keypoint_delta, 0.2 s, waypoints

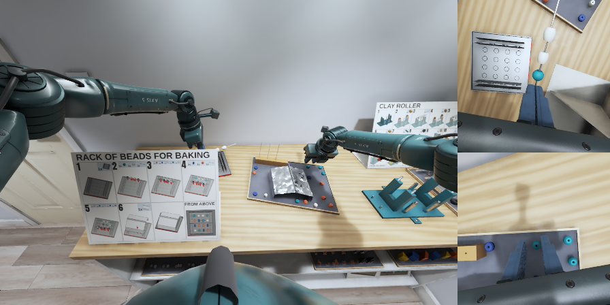R 371 518 543, 3 92 40, 100 -2 -4, 23. L -95 405 467, 21 98 3, 12 1 -99, 0. Base. Camera 573, 0 65 76, 100 0 0

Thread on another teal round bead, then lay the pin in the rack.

R501518499499501499499501499 L500500500499500505500500496 B500500500
